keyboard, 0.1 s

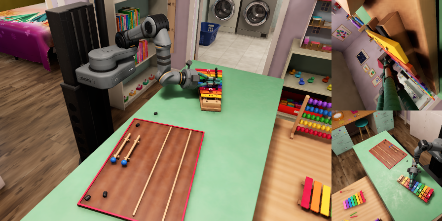R 283 594 1101, 94 21 27, -21 98 -6, 2. Base. Camera 665, 1 58 81, 100 -2 0

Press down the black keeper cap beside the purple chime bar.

> a1 f6 j1 x1
